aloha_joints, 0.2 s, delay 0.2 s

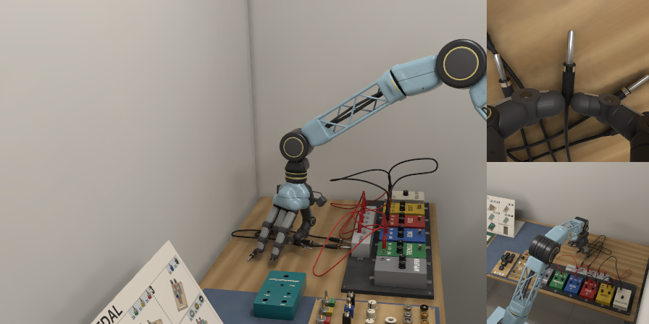R joints 15 36 18 88 -8 55 -63, 803 -9 33, 5 8 -100, 38 92 9, 5, tips 0 -15 158, 30 104 172, 0 13 160, -30 99 175. Torso joints 321. Base. Camera 241 1500 722, 41 -87 -27, -91 -41 -5
[0.259, 0.631, 0.322, 1.537, -0.138, 0.956, -1.100, 0.03, 0.000, -0.015, 0.158, 0.030, 0.104, 0.172, 0.000, 0.013, 0.160, -0.030, 0.099, 0.175, 0.321, 0.000, 0.000, 0.000]

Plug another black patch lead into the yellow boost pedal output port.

[0.263, 0.619, 0.325, 1.522, -0.134, 0.979, -1.104, 0.00, 0.000, -0.008, 0.154, 0.030, 0.100, 0.175, 0.000, 0.003, 0.155, -0.030, 0.095, 0.176, 0.321, 0.000, 0.000, 0.000]
